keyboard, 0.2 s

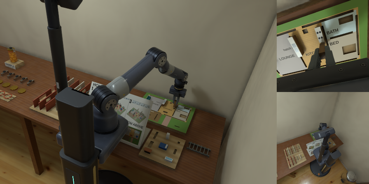R 348 994 1315, -1 100 0, 91 0 -41, 14. Base. Camera 1062, 5 57 82, 100 -8 0

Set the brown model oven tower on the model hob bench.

> d1 f4 w1 l1 x14
